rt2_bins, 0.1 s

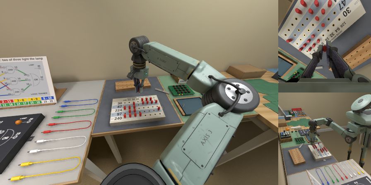R 680 -77 115, 1 -1 -100, 71 71 0, 9. Base. Head -8 40. Camera 240 -12 461, 76 -11 -64, -14 -99 0

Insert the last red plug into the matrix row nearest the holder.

0 124 131 123 127 128 127 255 128 128 128 128 128
